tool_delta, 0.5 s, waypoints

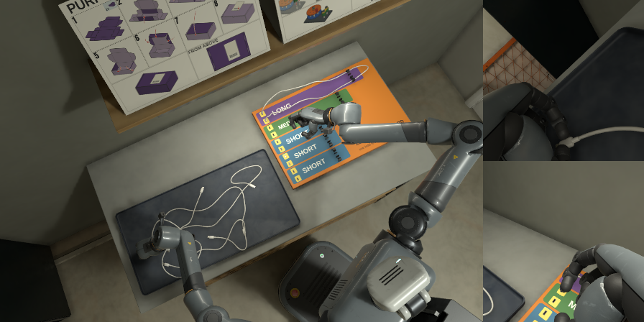R 141 1336 512, -37 86 -33, -65 1 76, 13, tips 17 26 107, 26 67 108, 6 44 75, -13 40 67. L -428 1498 106, 1 100 -1, 95 0 32, 0, tips 17 -34 107, 25 -55 109, 6 -44 67, -13 -41 59. Base. Camera 1508, -5 96 29, 100 5 0

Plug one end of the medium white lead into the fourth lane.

R500500500t500500500i500500500m500500500r500500499 L498510418506490519501t501490496i499511493m500499495r500498497 B500500500
